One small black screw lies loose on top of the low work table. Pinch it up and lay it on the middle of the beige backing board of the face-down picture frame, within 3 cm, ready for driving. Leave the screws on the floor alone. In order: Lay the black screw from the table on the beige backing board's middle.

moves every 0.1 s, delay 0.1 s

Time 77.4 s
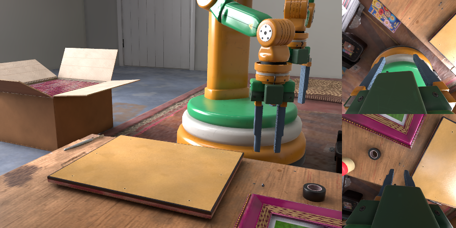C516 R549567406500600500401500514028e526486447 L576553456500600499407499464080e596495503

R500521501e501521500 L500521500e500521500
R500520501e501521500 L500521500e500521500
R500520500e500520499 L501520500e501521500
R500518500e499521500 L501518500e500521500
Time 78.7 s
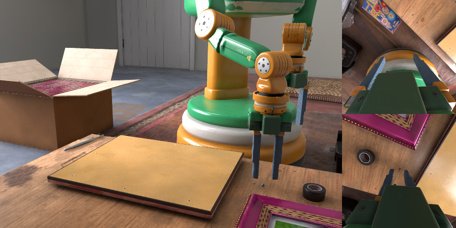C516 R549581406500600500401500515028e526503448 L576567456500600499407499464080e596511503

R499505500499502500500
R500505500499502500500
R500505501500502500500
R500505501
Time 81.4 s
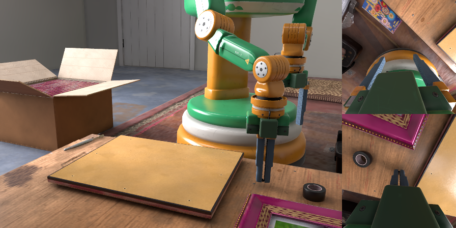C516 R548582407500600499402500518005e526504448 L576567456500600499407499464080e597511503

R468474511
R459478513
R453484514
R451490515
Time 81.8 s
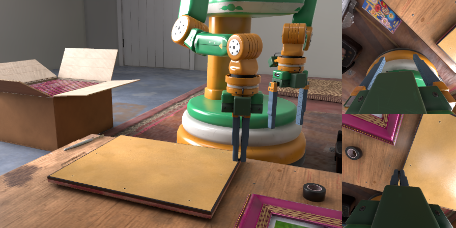C516 R534572411501600499402501518005e512507455 L576567456500600499407499464080e596511503

R451495516
R450498516
R450502515
R451506515
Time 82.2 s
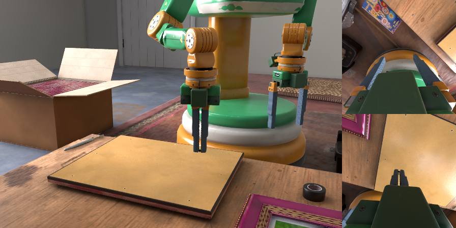C516 R513570417501600499402501518005e496505463 L576567456500600499407499464080e597511503

R455509514
R460512512
R469514509
R478515507
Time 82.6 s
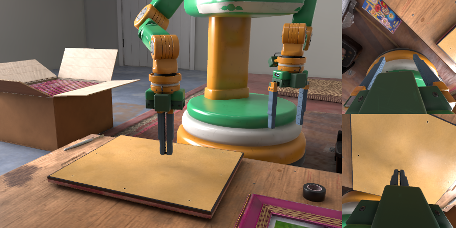C516 R495574422500600500402501518005e487500470 L576567456500600499407499464080e597511503

R486513504
R493511502
R497508501
R499505500
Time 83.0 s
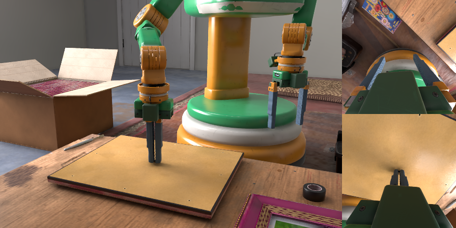C516 R490579423500600500402500518005e487500471 L576567456500600499407499464080e597511503

R500503500
hold
hold
R500500500
R500499500
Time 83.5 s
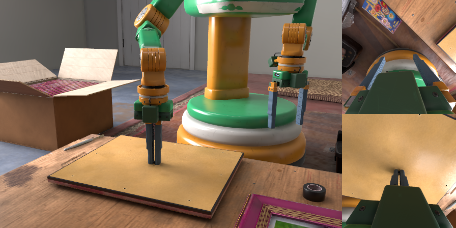C516 R490580423500600499402500518005e487500470 L576567456500600499407499464080e597511503

hold
R500499501500500500513
hold
hold
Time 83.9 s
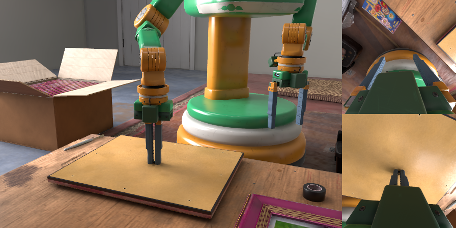C516 R490580423500600500402500518016e487500470 L576567456500600499407499464080e597511503

hold
R501498500500500500506
R501491500
R500481500500500500528
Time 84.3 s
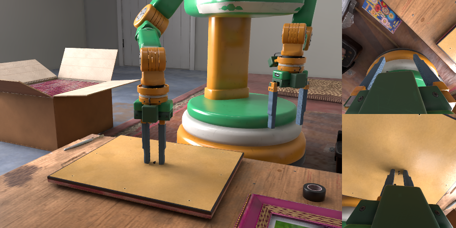C516 R490579423500600500402500518024e487500471 L576567456500600499407499464080e597511503

R499467500
R499457501500500500535
R499457501
R499464501
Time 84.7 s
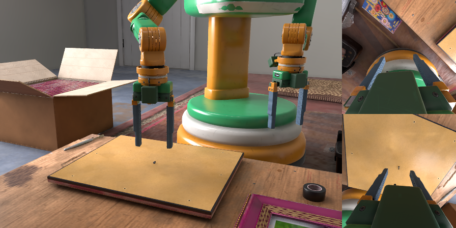C516 R490567423500600499402500518073e482496473 L576567456500600499407499464080e597511503

R500475500
R500484500
R500492501
R500497501
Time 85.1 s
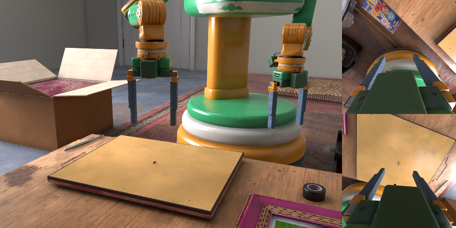C516 R490555423500600499402500518080e479493473 L576567456500600499407499464080e597511503

hold
hold
hold
hold
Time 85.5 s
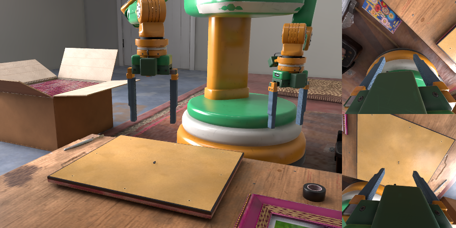C516 R490555423500600500402500518080e478492473 L576567456500600499407499464080e597511503

hold
hold
hold
hold
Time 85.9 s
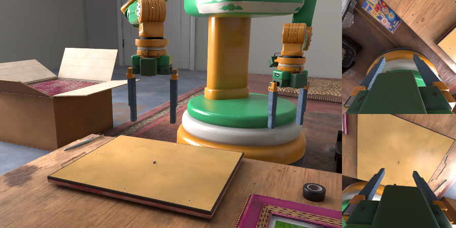C516 R490555423500600500402500518080e479492473 L576567456500600499407499464080e597511503

done
